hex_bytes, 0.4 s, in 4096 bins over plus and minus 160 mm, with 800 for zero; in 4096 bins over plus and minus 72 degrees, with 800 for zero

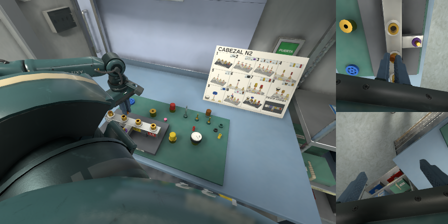R 386 233 -14, 0 100 0, -68 0 73, 110. L -175 428 425, 0 100 0, -61 0 -79, 11. Base. Head 47 46. Camera 564, 0 72 70, 100 0 0

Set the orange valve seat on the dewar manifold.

8008008008008008000007628738798007F8814EDC800800800800800
